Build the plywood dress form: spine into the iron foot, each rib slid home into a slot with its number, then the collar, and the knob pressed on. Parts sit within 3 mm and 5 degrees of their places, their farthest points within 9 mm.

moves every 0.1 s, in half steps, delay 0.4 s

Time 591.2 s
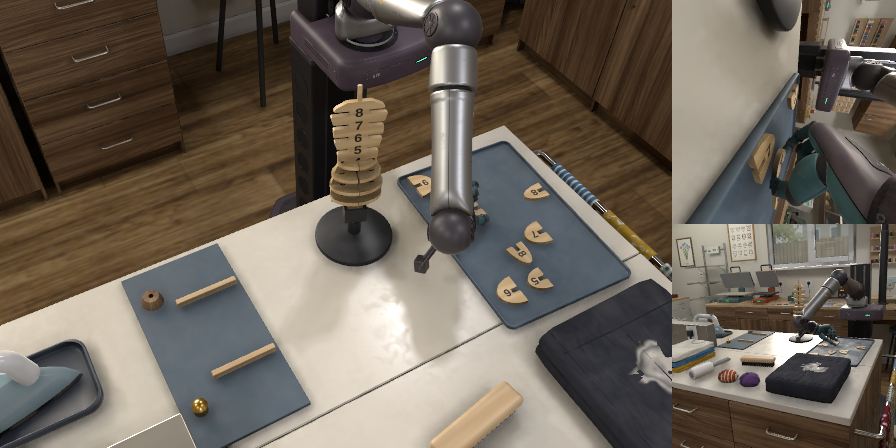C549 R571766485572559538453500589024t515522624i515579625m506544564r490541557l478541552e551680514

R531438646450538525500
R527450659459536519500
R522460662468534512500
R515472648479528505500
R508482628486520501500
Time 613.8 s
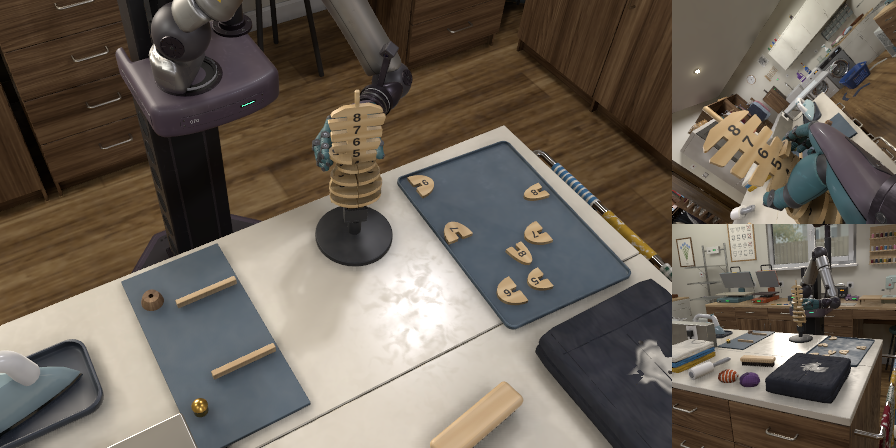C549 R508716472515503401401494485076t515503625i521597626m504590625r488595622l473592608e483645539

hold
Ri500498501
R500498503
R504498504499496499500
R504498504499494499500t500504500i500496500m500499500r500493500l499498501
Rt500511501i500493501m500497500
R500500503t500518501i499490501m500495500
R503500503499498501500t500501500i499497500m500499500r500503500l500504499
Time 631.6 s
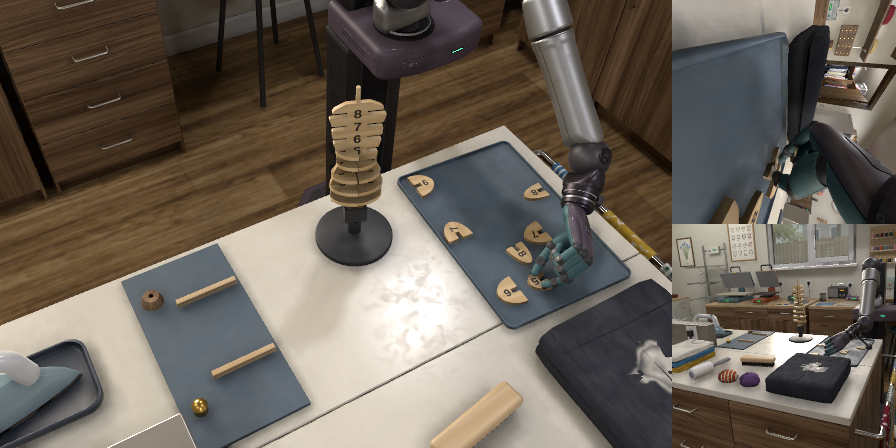C549 R596766443428559463545499411006t514531624i516562625m507544574r490540566l479539560e586668538

R503468497
R500476500
hold
R499494501
hold
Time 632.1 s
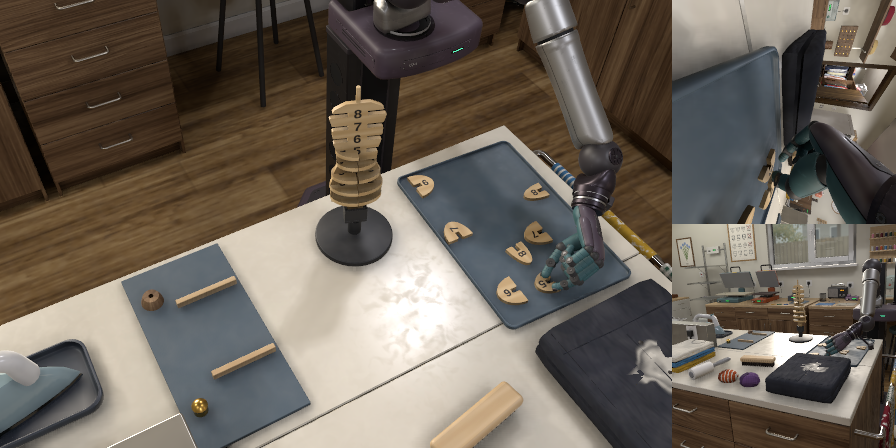C549 R600763441428559463545500411007t515531624i516562625m507544574r490540566l479539560e587670538

hold
R499494504t499488500i499512500
R499492507t499480500i499521500
R498494511t500482500
R498498511
R496506510
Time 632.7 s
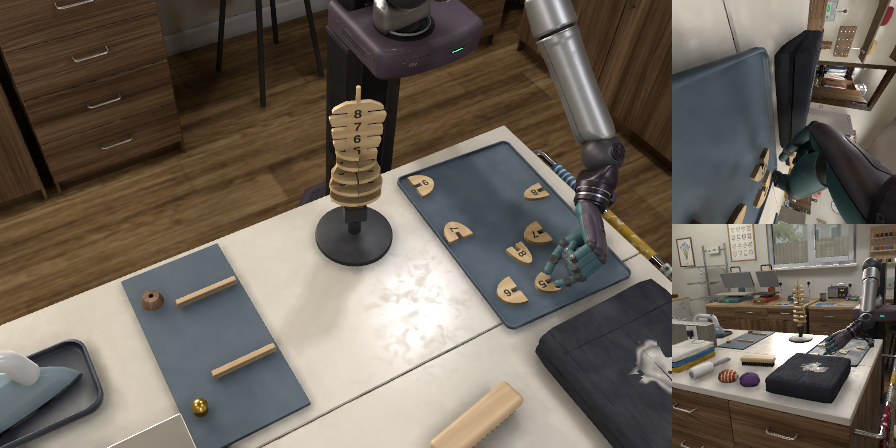C549 R600761441428559463545500411007t515531624i516563625m507544574r490540566l479539560e586668539

R496510507
R496510504
hold
hold
R499500501
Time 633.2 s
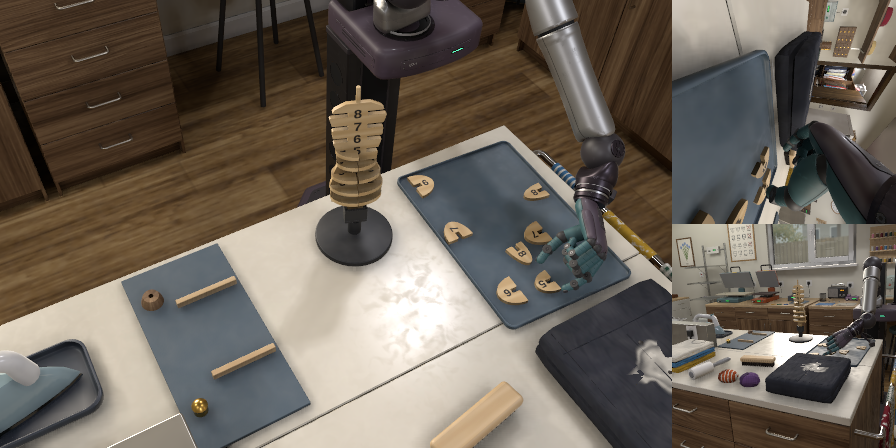C549 R600761443428559463545499411038t515511624i515583625m507544574r490540566l479539560e587667539

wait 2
R499504501
R497512500500498500500
R496522502
R496530502
R497532503500498500500
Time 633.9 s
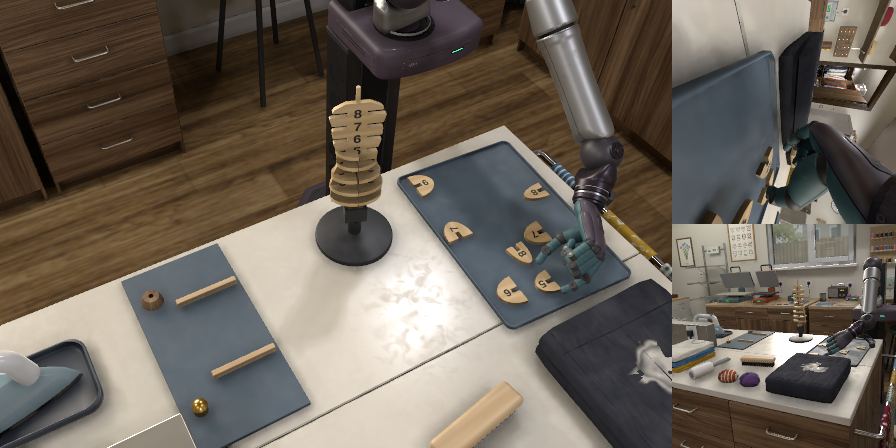C549 R600762443428559463545500411038t515510624i515583625m507544574r490540566l479539560e587668539

R497526503
R499516501500498500500
hold
hold
Rt502506500i501495500
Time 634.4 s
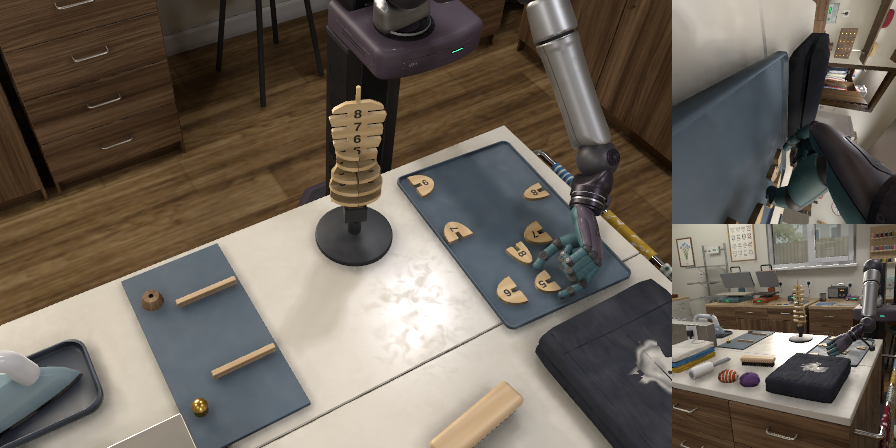C549 R600766443428559462546500411038t515510624i515583625m507544574r490540566l479539560e588670538

hold
R496504502i501495500
Rt502504500i501495500
Rt502504500i501495500
Ri501495500
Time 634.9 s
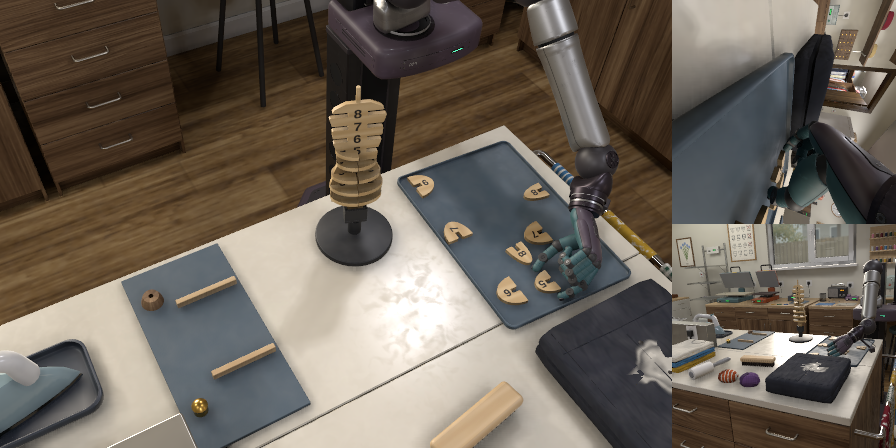C549 R600768443428558462547500412036t513512624i514582625m507544574r490540566l479539560e588671538

Rt502504500i501495500
Rt502504500i501494500
Rt502499500
Ri501494500
Ri501494500
Ri502494500
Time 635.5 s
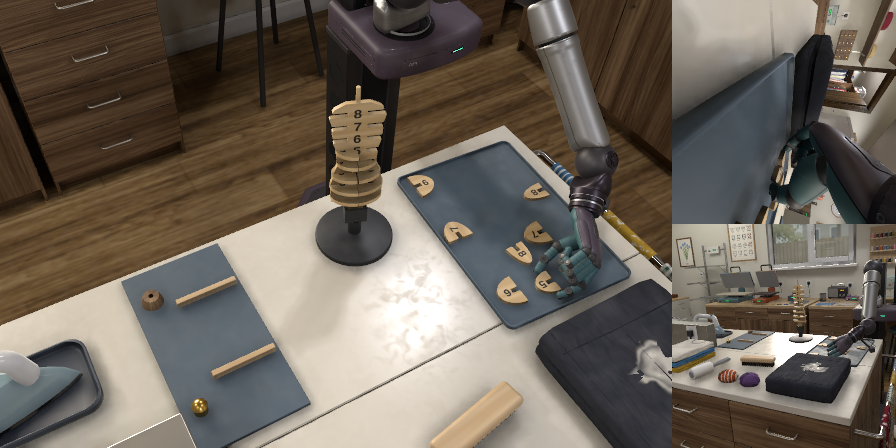C549 R600768443428558461547499412030t512516624i514579625m507544574r490540566l479539560e589671538

Ri501493500
Ri501493500
Rt502500500i501492499
Rt503505500i502494499
Rt502510499i502490498m500500498r500500498l500500498
Rt503514498i503487497m500500497r500500497
Rm500500497r500500497l501500497
Rm500500497r500500497
